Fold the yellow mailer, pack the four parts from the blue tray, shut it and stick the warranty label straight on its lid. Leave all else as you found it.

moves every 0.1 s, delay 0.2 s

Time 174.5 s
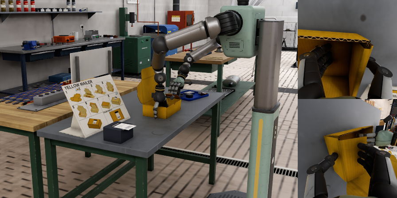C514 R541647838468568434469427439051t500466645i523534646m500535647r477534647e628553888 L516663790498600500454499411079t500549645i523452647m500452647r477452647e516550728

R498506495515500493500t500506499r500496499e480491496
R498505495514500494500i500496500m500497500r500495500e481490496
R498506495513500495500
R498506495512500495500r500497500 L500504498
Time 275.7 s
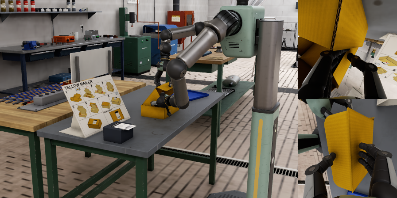C514 R523619808497598478411507544059t500461645i523537647m500537647r477537647e585535864 L509642788449523583418517445000t500508643i523497646m500492647r477492646e534573675

Lt500501500i500500499m500500499r500500499
Lt500503500i500498499m500498499r500498499
Lt500509501i500491500m500493500r500493500
Lt500515502i500483500m500488500r500488500
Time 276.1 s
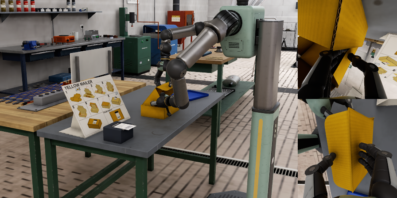C514 R523619809497597478411507544059t500461645i523537647m500537647r477537647e585535864 L509642788449523583418518445002t500509643i523496646m500490646r477491646e534573675

Lt500517501i500482500m500491500r500490500
Lt500516501i500490501r500494500
Lt500504501i500497501m500498500
Lt500498501
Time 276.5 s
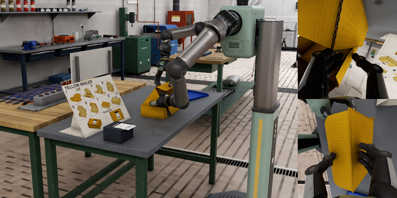C514 R523619809497597478411507544059t500461645i523537647m500537647r477537647e585535864 L509641788450522583418518446025t500523644i523480645m500481646r477480646e534573675

Lt500495500
L503499499t500496500
L513499492500501501500
L525500485500501503500
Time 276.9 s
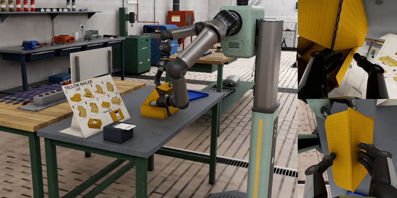C514 R523619809497597478411507544059t500461645i523537647m500537647r477537647e585535864 L509641788450522583418518446027t500524645i523479646m500480646r477479646e534573675

L530500480500501503500
L529499479500501503500t500502500i500498500m500497500r500498500e507501490
L523496472
L516493467501500501500i500498500
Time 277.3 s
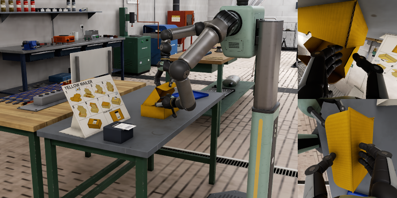C514 R523619809497597478411507544059t500461645i523537647m500537647r477537647e585535864 L519642781450521584417515447026t500523645i523479646m500479646r477479646e537574672

L512494472503497497500t500502500i500498500r500498500
L511498482506494492500
L511499491508492490500
L512500495509490488500
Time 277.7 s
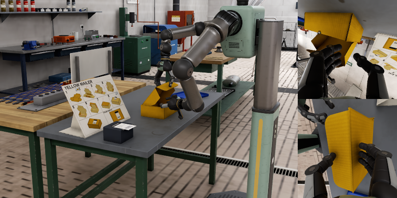C514 R523619808497598478410507544059t500461645i523537647m500537647r477537647e585535864 L526640768448520583420522444031t500525645i523477647m500477646r477477646e542572663

L512501497509489487500
L512502497509489487500e517514500
L512501498509489487500e520515498
L512502498509490487500e522514496
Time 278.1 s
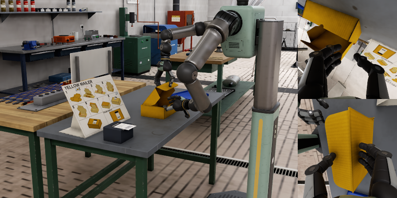C514 R523619809497597478411507544059t500461645i523537647m500537647r477537647e585535864 L530640766440520578433541438031t500526645i523476647m500477646r477476646e546576663

L511502499509490487500e526515495
Rt500500501 L511502500509489488500e528514494
L512501500509489488500e526513497
L512501501509490487500e525512498
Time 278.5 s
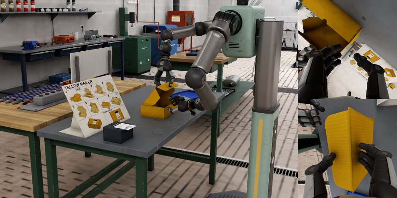C514 R523619809497597478411507544059t500461645i523537647m500537647r477537647e585535864 L534642765432523569457564436031t500526645i523476647m500477646r477476646e559583661

L511502501509489487500e524511499
L510502502509489487500e525511501
L510502504509489487500e525511502
Rt500500499 L510503505509490487500e521511505
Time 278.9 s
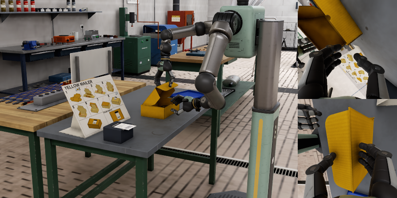C514 R523619809497597478410507544059t500461646i523537647m500537647r477537647e585535864 L538643765427528562478577440031t500526645i523476647m500477646r477476646e567587660

L509502507509490487500e519511508
L508502510509489487500e523512509
L507503513509489487500e523513513
Rt500499500 L506504517509489487500
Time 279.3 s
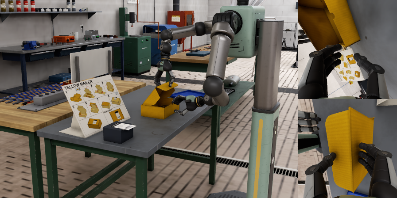C514 R523619809497597478410507544058t500461645i523537647m500537647r477537647e585535864 L541644768424535555504586450031t500526645i523476647m500477646r477476646e577592662

L505504521509489487500
L504504524509490487500
L503503526509490487500
L503503525508490488500
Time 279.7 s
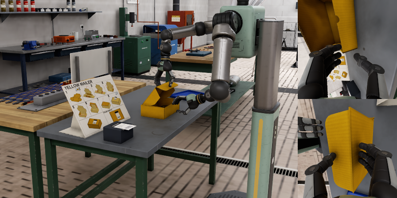C514 R523619809497597478411507544059t500461645i523537647m500537647r477537647e585535864 L543646777423544547531589467031t500526645i523476647m500477646r477476646e587599672

L503502514505494493500
L502500505502498497500
hold
hold
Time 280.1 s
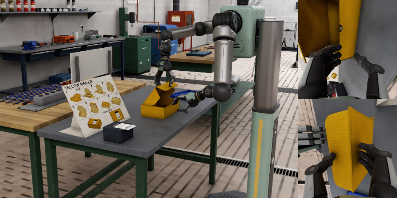C514 R523619809497597478411507544059t500461645i523537647m500537647r477537647e585535864 L544647783425549543544587477031t500526645i523476647m500477646r477476646e591603679

L490501505499500498500i500499500m500499500r500499500
L479503511498500496500t500501500m500498500e482501509
L474503514497501495500
L476505513497501495500i500499500
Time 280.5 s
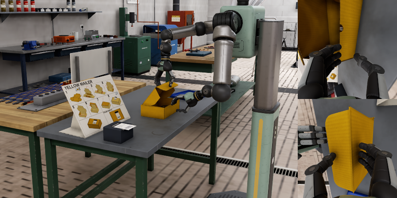C514 R524619809497597478410507544059t500461645i523537647m500537647r477537647e585535864 L541648785426552543546586477032t500526645i523476647m500476646r477476646e590603680

L482508510
L488510507t500498500i500502500m500501500r500501500
L494509503t500495500i500505500m500504500r500505500
L500506500
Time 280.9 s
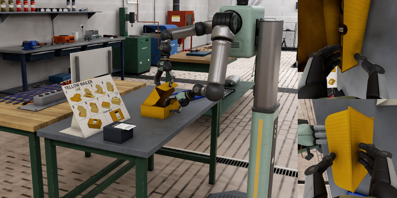C514 R523619809497597478411507544059t500460645i523537647m500537647r477537647e585535864 L531652791429557542551582474034t500526645i523475647m500475646r477475646e582603685

L502503499t500495500i500505500m500504500r500505500
Lt500495500i500505500m500504500r500505500
Lt500495500i500505500m500504500r500505500
Rt500500501 Lt500495500i500505500m500504500r500505500
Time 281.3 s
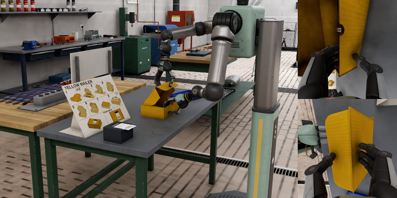C514 R523619809497597478411507544059t500460645i523537647m500537647r477537647e585535864 L531654791429557542550582474024t500521645i523481647m500480646r477481646e582603685

Lt500495500i500505500m500504500r500505500
Lt500500499i500501500m500504500r500505500
Lt500501499m500504500r500505500
Lm500504500r500501500
